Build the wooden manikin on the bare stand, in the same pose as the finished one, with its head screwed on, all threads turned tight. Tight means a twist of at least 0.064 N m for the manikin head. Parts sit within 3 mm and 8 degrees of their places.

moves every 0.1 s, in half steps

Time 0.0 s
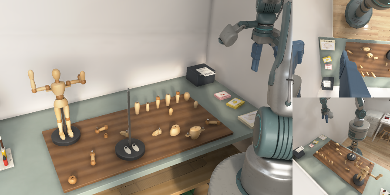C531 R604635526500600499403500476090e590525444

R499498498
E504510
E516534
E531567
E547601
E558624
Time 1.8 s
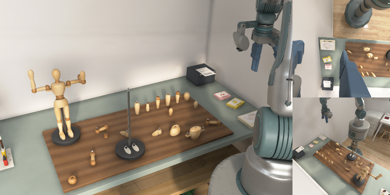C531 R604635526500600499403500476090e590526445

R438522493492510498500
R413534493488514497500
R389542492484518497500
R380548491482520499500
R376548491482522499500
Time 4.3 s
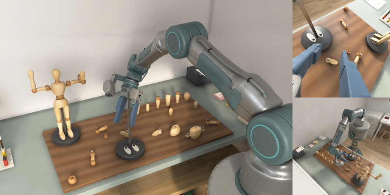C531 R468694519467577446415501553054e531591487

R497520502
R502510499
hold
hold
hold
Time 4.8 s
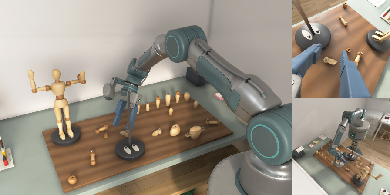C531 R467697519466577446416500554054e531593487

hold
hold
R504494499
R506492498
hold
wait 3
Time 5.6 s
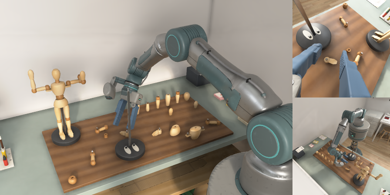C531 R468696519466577446416500554054e531593487

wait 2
R506510501
R508524505498500501500
R507534503
R506536498
R505528497
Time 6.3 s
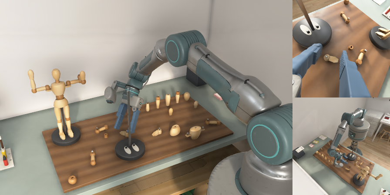C531 R469703520465576446416500554054e531598489

R505518497
R503506498
hold
hold
hold
R503496498500500500487
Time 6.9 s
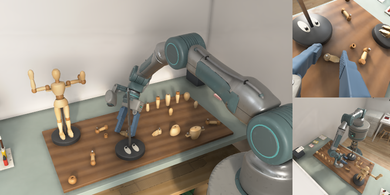C531 R469706520465576446416500554054e531600489

hold
hold
hold
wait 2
R502490499500500500496
R502478499
